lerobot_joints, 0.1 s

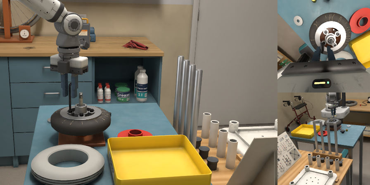R joints -27 23 104 0 53 147, 511 235 160, 0 0 -100, 87 -50 0, 22. Torso joints 489. Base. Camera 511 -932 534, 18 94 -30, 98 -18 4
{"j1.pos": -27.5, "j2.pos": 22.7, "j3.pos": 104.0, "j4.pos": 0.1, "j5.pos": 53.4, "j6.pos": 147.3, "grip.pos": 20, "t1.pos": 488.7, "forward.pos": 0.0, "left.pos": 0.0, "turn_left.pos": 0.0}

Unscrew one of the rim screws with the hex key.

{"j1.pos": -27.5, "j2.pos": 22.7, "j3.pos": 103.9, "j4.pos": 0.0, "j5.pos": 53.4, "j6.pos": 147.4, "grip.pos": 0, "t1.pos": 488.8, "forward.pos": 0.0, "left.pos": 0.0, "turn_left.pos": 0.0}
